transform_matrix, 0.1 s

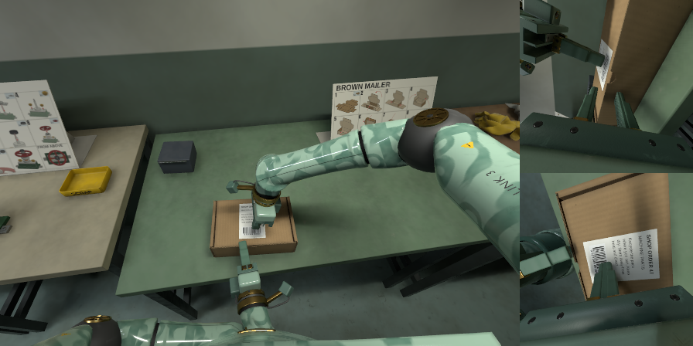R 409 -6 90, -12 20 -97, 99 5 -11, 0. L 342 32 75, 97 16 -20, -20 0 -98, 30. Base. Camera 113 -3 671, 64 -3 -76, -4 -100 0
right matrix: -0.027 0.993 -0.117 0.409 0.979 0.050 0.196 -0.006 0.201 -0.109 -0.974 0.090; gripper: 0.000
left matrix: 0.157 -0.200 0.967 0.342 -0.987 0.003 0.161 0.032 -0.035 -0.980 -0.196 0.075; gripper: 0.030
base: 0.000 0.000 0.000

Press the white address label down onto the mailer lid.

right matrix: -0.026 0.992 -0.123 0.393 0.979 0.050 0.196 -0.007 0.201 -0.115 -0.973 0.089
left matrix: 0.157 -0.198 0.968 0.343 -0.987 0.002 0.161 0.032 -0.034 -0.980 -0.195 0.075
